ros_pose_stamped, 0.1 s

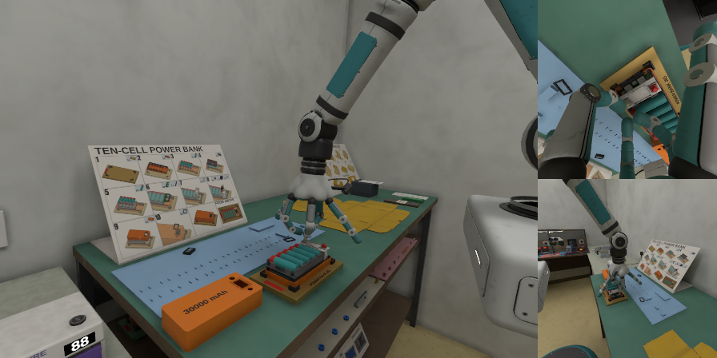R 469 -35 73, 2 8 -100, 11 99 8, 17, tips 0 -16 133, 112 -37 129, 10 13 133, -10 13 133, -112 -36 129. Base. Camera 221 526 305, 53 -83 -16, -84 -54 3
pose: {position: {x: 0.4694, y: -0.0349, z: 0.0729}, orientation: {x: 0.056, y: 0.998, z: 0.039, w: 0.010}}
gripper: {position: 0.0166}
thumb: {thumb_x: 0.0000, thumb_y: -0.0163, thumb_z: 0.1326}
index: {index_x: 0.1124, index_y: -0.0366, index_z: 0.1295}
middle: {middle_x: 0.0097, middle_y: 0.0133, middle_z: 0.1329}
ring: {ring_x: -0.0096, ring_y: 0.0131, ring_z: 0.1327}
little: {little_x: -0.1123, little_y: -0.0365, little_z: 0.1295}
base: {forward: 0.0000, left: 0.0000, turn_left: 0.000}

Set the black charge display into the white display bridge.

pose: {position: {x: 0.4696, y: -0.0348, z: 0.0758}, orientation: {x: 0.056, y: 0.998, z: 0.039, w: 0.009}}
gripper: {position: 0.0170}
thumb: {thumb_x: 0.0000, thumb_y: -0.0159, thumb_z: 0.1325}
index: {index_x: 0.1119, index_y: -0.0366, index_z: 0.1300}
middle: {middle_x: 0.0098, middle_y: 0.0139, middle_z: 0.1329}
ring: {ring_x: -0.0098, ring_y: 0.0131, ring_z: 0.1327}
little: {little_x: -0.1118, little_y: -0.0364, little_z: 0.1300}
